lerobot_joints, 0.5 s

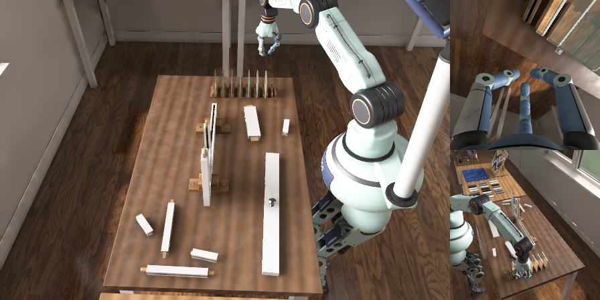R joints 65 58 52 5 67 -66, 280 -612 150, 0 0 -100, 100 -1 0, 22, tips 0 -19 146, 16 9 147, -16 9 146. Torso joints 303. Base. Camera 417 910 1097, 2 -69 -72, -100 -3 0
{"j1.pos": 64.6, "j2.pos": 58.1, "j3.pos": 52.2, "j4.pos": 5.5, "j5.pos": 67.0, "j6.pos": -66.3, "grip.pos": 15, "thumb_x.pos": 0.0, "thumb_y.pos": -19.2, "thumb_z.pos": 146.4, "index_x.pos": 16.2, "index_y.pos": 9.5, "index_z.pos": 146.5, "middle_x.pos": -16.1, "middle_y.pos": 9.4, "middle_z.pos": 146.4, "t1.pos": 302.8, "forward.pos": 0.0, "left.pos": 0.0, "turn_left.pos": 0.0}

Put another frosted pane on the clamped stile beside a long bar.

{"j1.pos": 64.6, "j2.pos": 58.1, "j3.pos": 52.2, "j4.pos": 5.5, "j5.pos": 67.1, "j6.pos": -66.3, "grip.pos": 16, "thumb_x.pos": 0.0, "thumb_y.pos": -18.6, "thumb_z.pos": 146.5, "index_x.pos": 16.4, "index_y.pos": 9.7, "index_z.pos": 146.7, "middle_x.pos": -16.4, "middle_y.pos": 9.7, "middle_z.pos": 146.5, "t1.pos": 302.8, "forward.pos": 0.0, "left.pos": 69.6, "turn_left.pos": -0.1}
